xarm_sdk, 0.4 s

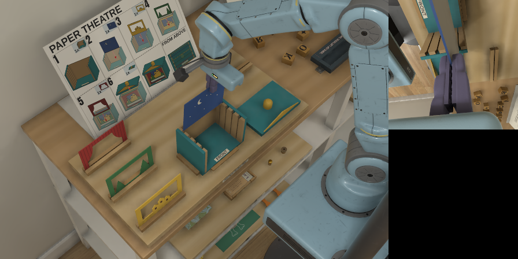R 438 158 230, 0 7 -100, 100 1 0, 1. Camera -93 724 1156, 41 -39 -82, -69 -72 0
arm.set_servo_cartesian([437.8, 158.4, 229.7, -179.8, -4.2, 90.5])
arm.set_gripper_position(10)

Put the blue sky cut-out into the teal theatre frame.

arm.set_servo_cartesian([438.1, 159.9, 222.7, -180.0, -2.4, 90.5])
arm.set_gripper_position(0)
